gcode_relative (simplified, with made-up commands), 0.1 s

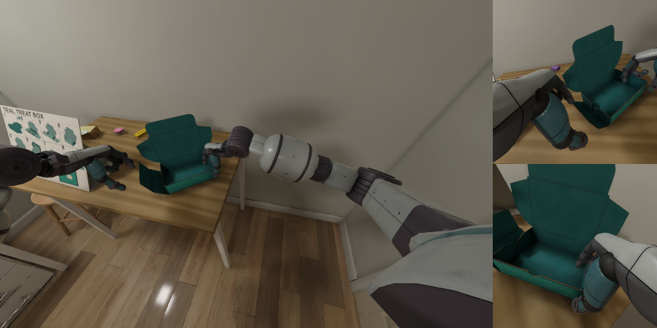R 722 -78 48, 0 37 -93, 100 6 3, 42, tips 2 17 151, 22 104 153, 8 55 94. L 708 201 151, -6 -33 -94, -95 31 -5, 46, tips 21 -12 153, 22 -103 154, 8 -54 93. Base. Head -24 46. Camera 202 -32 586, 64 -28 -72, -40 -91 0

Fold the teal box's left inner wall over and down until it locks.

T2 G91 G1 X-1.7 Y2.7 Z-3.4 A-2.3 B0.9 C4.6 S46.5
